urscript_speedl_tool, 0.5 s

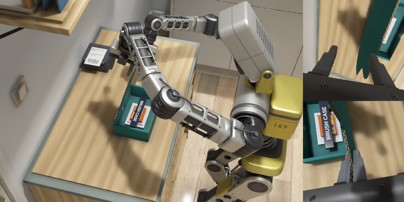R -66 1285 1230, -36 79 -50, -93 -26 26, 2. L -117 1133 1079, -25 97 7, 93 26 -25, 60. Base. Camera 1452, 0 78 63, 100 0 0

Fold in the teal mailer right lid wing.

speedl(in_tool([0.000, 0.000, 0.000, 0.00, 0.00, 0.00]), a=5) # right
rq_move(252) # right
speedl(in_tool([0.002, 0.079, 0.077, 0.00, 0.00, 0.00]), a=5) # left
rq_move(117) # left
set_base([0.000, 0.000, 0.000])
